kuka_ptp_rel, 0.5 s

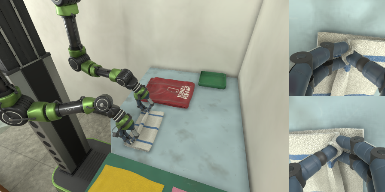R joints -29 -6 99 -29 -51 -141, 486 -51 33, 16 0 -99, -99 0 -16, 0, tips 0 -8 144, 12 7 146, -12 6 147. L joints -9 -14 106 -16 -44 -157, 470 183 28, 16 0 -99, 98 11 16, 0, tips 0 19 142, 12 6 142, -12 6 143. Torso joints 698. Base. Camera 768 -481 676, -33 73 -60, 93 37 -6

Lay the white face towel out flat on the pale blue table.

R: PTP_REL {A1 -5.33, A2 -5.79, A3 -0.27, A4 -24.99, A5 8.34, A6 24.30}
L: PTP_REL {A1 -1.58, A2 -6.45, A3 -1.16, A4 -21.29, A5 17.96, A6 22.02}
